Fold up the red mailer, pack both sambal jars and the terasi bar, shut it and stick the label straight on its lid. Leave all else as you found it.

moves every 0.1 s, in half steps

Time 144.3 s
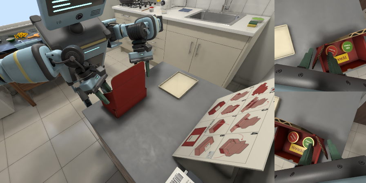C544 R466599340540591489472501404040e370553325 L503600375509590458403499476040e529564468

hold
R490478500500496500500 L500482508500502500500
R471440500500486500500 L497450523500504500500
R464416502500478502500e464474506 L491434535499502504500
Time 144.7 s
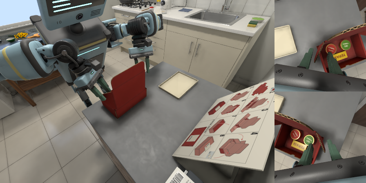C544 R462591340541591492479501402040e367551325 L503593378508590458403499478040e529562469

R471416500499472504500e479472509 L485446536501496512500
R491430498498468509500e506480509 L486470532500488518500
R511450494497466515500e534480513 L486490521499482523500
R521464493496466517500 L487504517499480525500
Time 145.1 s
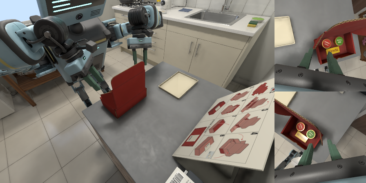C544 R461577340534594500503498400040e367546327 L500587384499591458407485468040e529560475

R523466493495468515500 L487508515499482525500
R521468493495468515500 L485508516499482525500
R521468495495468515500 L485508516499480525500
R527472500494466518500 L485508516499480523500
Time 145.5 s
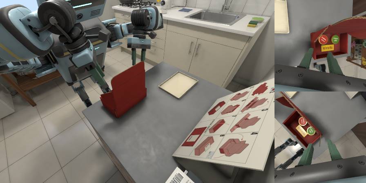C544 R466570338522597504528497404040e379543331 L497589387489589457417468455040e531564479

R530476508493466516500 L485510518499480523500e504510528
R536482517495468515500 L481512514499482525500e503510524
R541488526495468515500 L474516512499482525500
R546494533493466514500 L464530506498482521500
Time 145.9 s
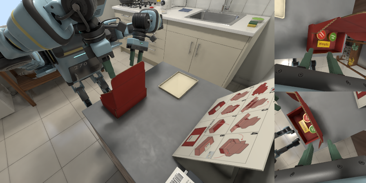C544 R474566343510599504552498415040e395540340 L492592390479586454431454444040e531566484

R549498538493466514500 L452546496500486516500
R543504536495472513500 L444556488500492510500
R530510526496480509500 L440558480
R519522514497486505500e523502520 L444558479
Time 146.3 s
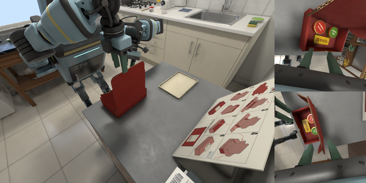C544 R482567349501600502568501426040e410541352 L480604388476585453437449441040e532571480

R510534508 L453558482500500500500
R505550505498498500500 L469554488
R502566500 L487550495
R500558500 L498536498
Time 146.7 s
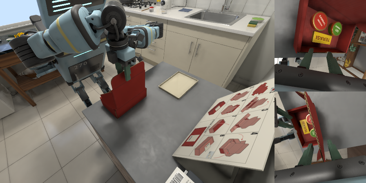C544 R483579350500600501569501428040e410545349 L474614386476584452437449441039e532575475

R500528500 L500524500e500504500
R502506498
hold
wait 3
R503502497
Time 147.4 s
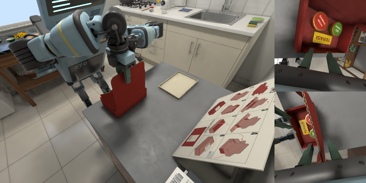C544 R483581350500600501569501428040e409547347 L474614386477584452437449441039e532574475

hold
hold
hold
R502502498500500500460
hold
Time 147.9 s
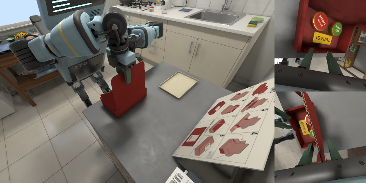C544 R483581350500600501569500428032e410547347 L474614386477584452437449441039e532574475

hold
hold
hold
hold
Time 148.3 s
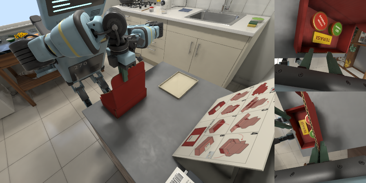C544 R483581350500600501569500428002e409547347 L474614386477584452437449441039e532574475

R500500500495500495500
R497502505484500483500e462480478
R493502508474500475500
R493502508472500473500
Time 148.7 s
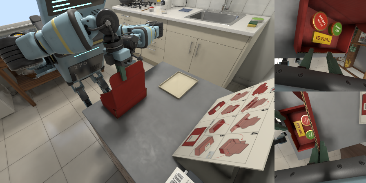C544 R482581351513598487568481429002e403543343 L474614386477584452437449441039e532574475

R495502507472500473500
R495502507472500473500
R495504507472500473500
R495504507472500473500e473506481
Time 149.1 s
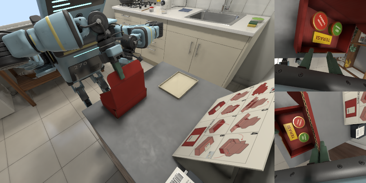C544 R480582353532589468562454436002e394540339 L474614386477584452437449441039e532574475

R495504505471500472500
R497504503471500472500e487512487
R503504497472500473500e495518487
R515504484472502473500
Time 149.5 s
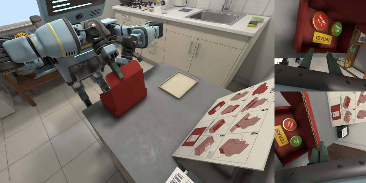C544 R479582354549572451550431449002e391543336 L474614386477584452437449441039e532574475

R525506474471502472500
R530508469472502473500
R533512464472502473500
R535518462472502473500
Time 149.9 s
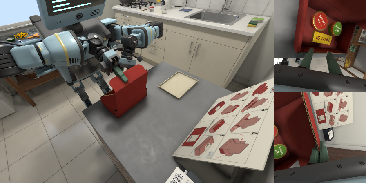C544 R485584348562548438533412466002e392546334 L474614386477584452437449441039e532574475

R536524459472502473500
R538530457472502475500
R536536457474504475500e529536502
R531540463474504477500
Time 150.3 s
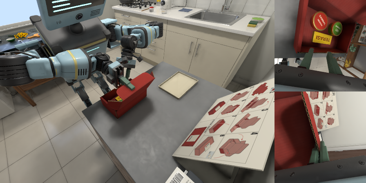C544 R493588340570519431513402486002e396553334 L474614386477584452437449441039e532575475

R529548463474504477500
R532560460474504477500
R522548471
R499512494506504507500
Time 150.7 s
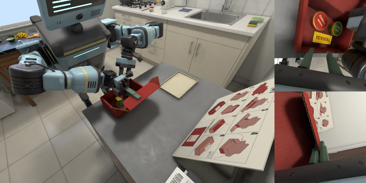C544 R498596335571501429500400499002e402563334 L474614386477584452437449441039e532575475

R480484513518504518500e486464501
R475474518524504523500
R476474520524504523500
R473476524524502523500
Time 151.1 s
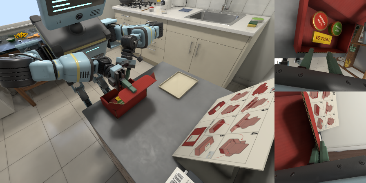C544 R493589340569523431516403483002e397555334 L474614386476584452437449441039e532574475

R470476529524502523500
R466476532524502523500e479460505
R473482524518502517500e485470505
R488492511e493484504
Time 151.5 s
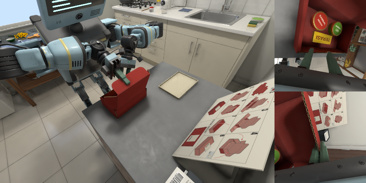C544 R487584347564542435529409470002e393547335 L474614386476584452437449441039e532574475

R500498498502502502500e498496500
hold
hold
hold
R502500498500500500540 L500522500502500502506
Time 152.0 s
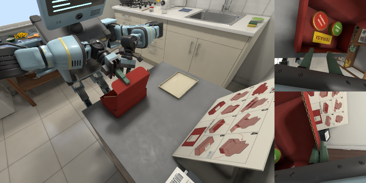C544 R487584346563543436530410469002e393547335 L474614386476584452437449441039e532574475

R502500498500500500540
R502500498500502498540
R502502498500500498528
R502504500500500500500
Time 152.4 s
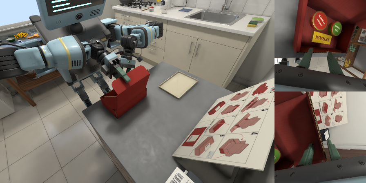C544 R487584346564542435529409469044e393547335 L474614386476584452437449442042e531574475

hold
R491496504503494505500 L505506503502498502500
R468486511507484515500 L511472506505496503500
R451476517511478520500 L523444513507490505500
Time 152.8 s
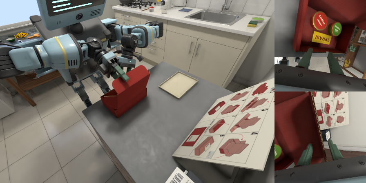C544 R483583347565547440535412469044e388546333 L475612386476585453439449440045e532573475

R443476521513476522500e433496476 L535430521509482504500
R443478512515474523500e435512473 L545436527513478505500
R448480497515474523500 L549440528514476507500
R449482483513476522500 L549440526514474507500
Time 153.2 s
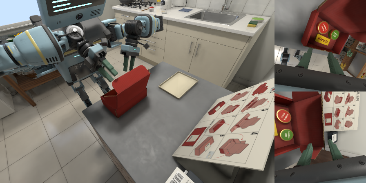C544 R471578350565563458555423469044e373546328 L484597391480588457451453427045e531567481

R449482474513476522500 L549442526514474507500
R454484467513476524500 L549446520514476507500e495472513
R462488465513476524500 L550452505514476507500e494472499
R474494467513474524500 L553460488514476507500e492472481
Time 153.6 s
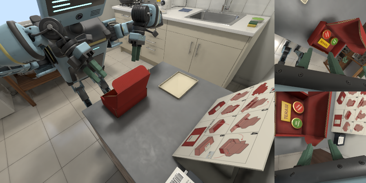C544 R461574344559577476573437474044e361548325 L495585395483591462469459414045e530561484

R488500466513474522500 L553468470514474507500
R506508464513476522500 L552474456514474507500
R521514465513476522500 L552480448514476507500
R533520464513474522500 L550486440511480506500
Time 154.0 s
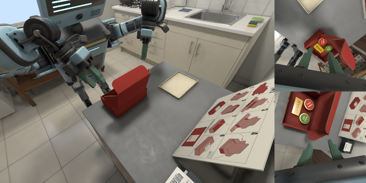C544 R462575336548588495586452483044e364551324 L507579386484594469488467406045e528556474

R539522465511474522500 L543496433509486502500
R543524464511476522500e579502515 L535506427504490501500e476490429
R543524464511476522500 L530514424e475492432
R533518472510482516500 L522514440e480500445
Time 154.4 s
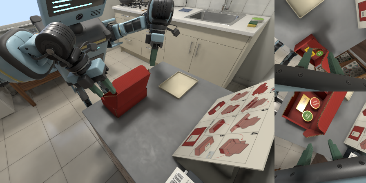C544 R471580328531594512595469497044e381553327 L515580371484595473497472404045e523554459

R515510486504492507500 L508510470
L501504494
hold
L500500500500500500500
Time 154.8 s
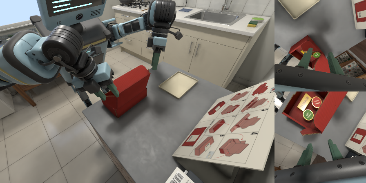C544 R473581327528595515596472500044e385553329 L516581367485595472496471404045e522555455

R502500500
hold
R506520507500500502500 L502520498500502500500
R514554515502500502500 L507556492502504500500
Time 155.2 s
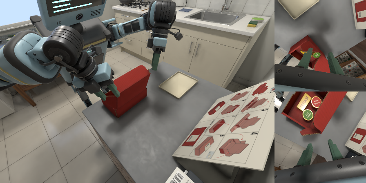C544 R473582327527595515596472500044e386554329 L516582367484595472496471404045e522555455

R514568517502502502500 L507570492
R505550513500502500500 L499548496
R497522515498502498500 L486520503498498498500
R495504522497502497500 L477504507495498497500
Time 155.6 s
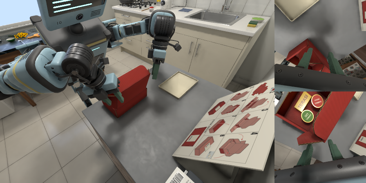C544 R475593331527595515596473499044e385559327 L515593366484595473495472404045e524561456

R502498528 L469498501497498497500
R514496536e510490506 L465496489e492486492
R513500538499500496500e507488505 L463500492498500498500
R496504538496502491500 L465504508491498498500
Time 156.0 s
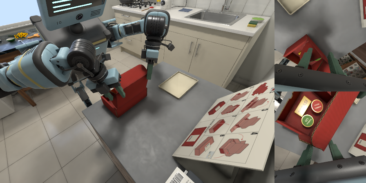C544 R476592337529595513596471499044e385558327 L509592365487595471495470405045e523559456

R481506535495504489500 L468508521487496495500
R475508534495504487500 L467510528485496495500
R475512534495502487500 L470512529487498497500
R474516532497498486500 L471516527489502498500
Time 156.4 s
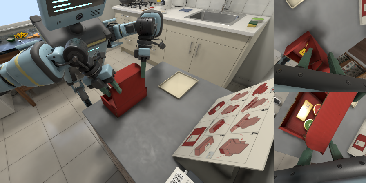C544 R471594345538592508593462498044e376558324 L502594371491592462496461408045e527560465

R474520530500494490500 L471520527489506498500
R475524528500490492500 L473526524490512500500
R477528528502484489500e467516491 L475530524490516502500
R479532525503480487500e459524489 L476532522489518505500
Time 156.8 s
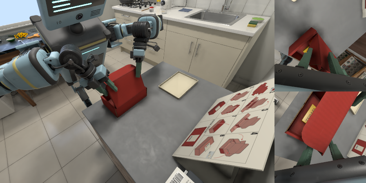C544 R465599351544589511589455505045e368562322 L496599377488589456488454412045e530565473

R480536521502478483500 L480534521484522503500
R483538518500478482500 L485536518480524502500
R485538514497478478500 L489536515476522501500e507532550
R486538511495478477500 L490536512475520497500e506532548
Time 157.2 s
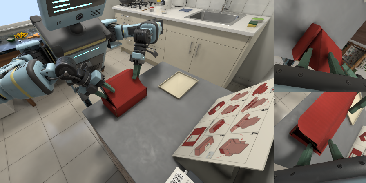C544 R462606355555582519579442519045e359569320 L492607381478581446475442422045e532573482

R489528506496484480500 L492526510481516496500
R493516504498492492500
R500500500
R500504500500500500497
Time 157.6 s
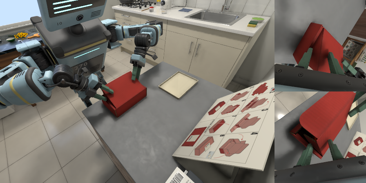C544 R460610356560577522572436526045e354575319 L491610383476577441469436430045e533576487

R500504500500500500496 L500502500
R500504500500500502500
hold
hold
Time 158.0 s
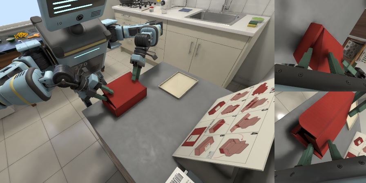C544 R460610356560577522572436526041e354575319 L491610383476577441469436429045e533576487

R495460495503514503509
R490422492506526507500
R492420502506532507500
R497448515506534507500e514452507 L498504500500500500497
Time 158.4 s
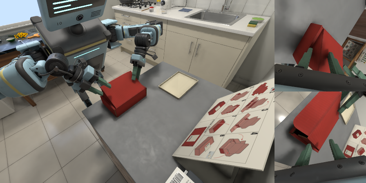C544 R458598355560579514578438512050e355568320 L491610383476577441469436430045e533576487

R504470526506534507500 L500504500500502500496
R507484533506534509500
R508490537506534509500 L500502500
R506492538506534507500
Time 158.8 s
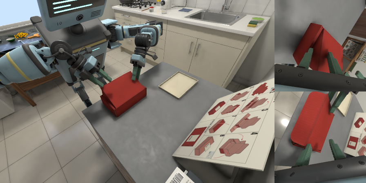C544 R459593362557582502581443489050e362559322 L491610383475577441469436430042e533576487

R506494538508534507500
R508494537508534507500
R508494537506532509500e550458524 L500502500500500500503
R508496537506532509500e551458528
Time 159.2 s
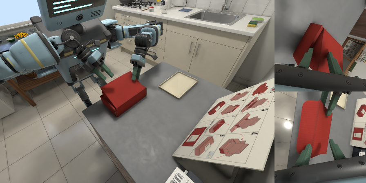C544 R461592370552585492579449466050e373552326 L491610383475577441469436430042e533576487

R512506534506534507500e553468527
R515518531508534507500e553476527
R518530525506530507500e554492523
R518538518506526507500e549500520
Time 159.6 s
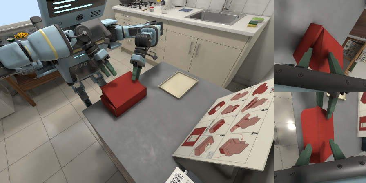C544 R464596376544588483570454445050e385546332 L491610383475577441469436430045e533576487

R518544515505524505500
R517542513503520503500
R510526508503512503500
hold
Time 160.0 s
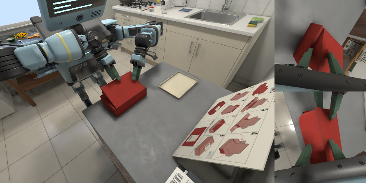C544 R467604379538590480563458434050e393548335 L491610383475577441469436430045e533576487

R500500500500500500500
L500500500500500500497
L500494500500500500509
L508460507501508504500
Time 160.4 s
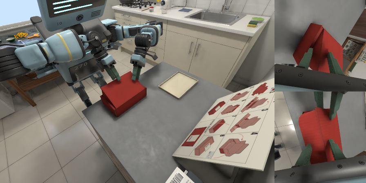C544 R467604379538590480563458434050e393548335 L492610383475577441469436430044e533576487

L518428506501518506500
L527440484500526508500
L533474454501532512500
L538502432501534514500
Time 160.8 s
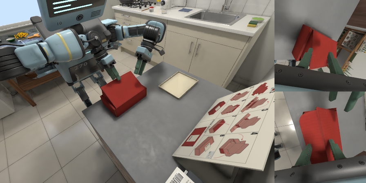C544 R467603379538590480563458434050e393548335 L497599379461575447461434436044e532575482

L537516424499534513500
L528528422499532513500e480524400
L516536425499532513500e471522396
L492554434500528510500e467526405
